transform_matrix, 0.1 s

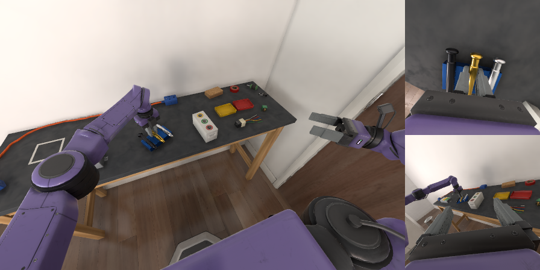R 311 -504 229, 77 64 -7, 61 -76 -21, 94. L 653 35 38, 3 2 -100, 49 -87 0, 19. Camera 123 -27 576, 60 -23 -76, -35 -94 0
right matrix: 0.190 0.615 0.765 0.311 -0.120 -0.759 0.640 -0.504 0.974 -0.214 -0.070 0.229; gripper: 0.094
left matrix: 0.872 0.488 0.027 0.653 0.488 -0.873 0.018 0.035 0.032 -0.003 -0.999 0.038; gripper: 0.019

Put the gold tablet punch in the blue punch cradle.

right matrix: 0.189 0.615 0.765 0.311 -0.120 -0.759 0.640 -0.504 0.974 -0.213 -0.070 0.229
left matrix: 0.873 0.487 0.026 0.653 0.487 -0.873 0.018 0.035 0.032 -0.003 -0.999 0.038; gripper: 0.031
